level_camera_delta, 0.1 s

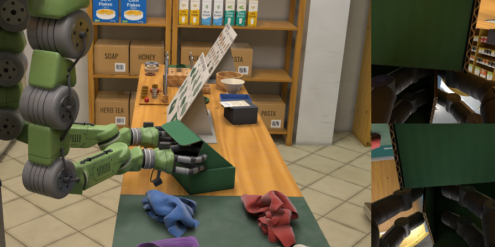R 65 645 1544, 94 11 31, -30 -8 95, 19, tips 18 -18 147, 18 17 146, -18 17 146, -18 -18 146. L 3 645 1737, 90 11 42, -43 8 90, 0, tips 18 7 145, 18 -5 145, -18 -7 145, -18 5 145. Base. Camera 1592, 1 33 95, 100 -3 0

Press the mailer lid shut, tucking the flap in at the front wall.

R470499481498498501499t500500500i500500501m500500500r500500500 L500500500500500499500t500473482i500536473m500538472r500463472 B500500500
